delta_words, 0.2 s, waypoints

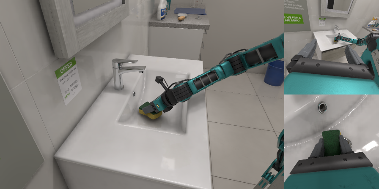R 33 530 656, -55 70 45, 63 0 78, 49. L 419 84 115, -71 26 66, 68 -1 74, 94. Camera 1275, 0 57 82, 100 0 0

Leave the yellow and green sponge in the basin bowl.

R down 3 near 1 tipaway 0 open 27 L right 0
